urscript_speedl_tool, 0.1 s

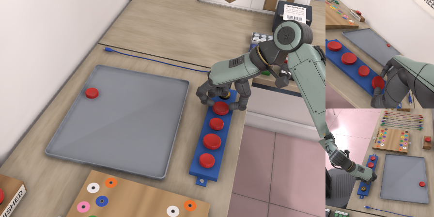R 191 658 704, 0 100 0, -98 0 20, 22, tips 23 28 129, 23 83 130, 8 54 76, -13 51 68. Camera 681, 4 69 72, 100 -5 0

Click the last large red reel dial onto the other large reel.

speedl(in_tool([0.004, 0.000, 0.032, 0.00, 0.00, 0.00]), a=5)
rq_move(240)
set_thumb([0.000, 0.000, 0.000])
set_index([0.000, 0.000, 0.000])
set_middle([0.000, 0.000, 0.000])
set_ring([0.000, 0.000, 0.000])
